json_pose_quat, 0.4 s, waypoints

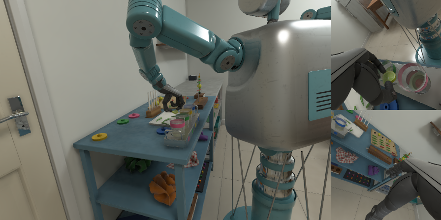R 300 -343 331, 0 0 -100, 87 50 0, 96, tips 15 -12 123, 21 106 124, 4 106 125. L 255 360 134, 0 3 -100, -19 98 3, 12, tips 17 -28 106, 17 -67 107, 6 -44 73. Base. Camera -482 646 378, 91 -30 -28, -33 -94 -7
{"right": {"position": [0.300, -0.343, 0.331], "rotation": [0.001, 0.499, 0.866, 0.000], "gripper": 0.096, "thumb": [0.015, -0.012, 0.123], "index": [0.021, 0.106, 0.124], "middle": [0.004, 0.106, 0.125]}, "left": {"position": [0.255, 0.360, 0.134], "rotation": [0.001, -0.096, 0.995, 0.016], "gripper": 0.012, "thumb": [0.017, -0.028, 0.106], "index": [0.017, -0.067, 0.107], "middle": [0.006, -0.044, 0.073]}, "base": [0.000, 0.000, 0.000]}

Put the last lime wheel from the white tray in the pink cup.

{"right": {"position": [0.301, -0.342, 0.331]}, "left": {"position": [0.215, 0.359, 0.116], "rotation": [-0.003, -0.080, 0.997, 0.014], "gripper": 0.011, "thumb": [0.017, -0.029, 0.105], "index": [0.017, -0.066, 0.106]}}
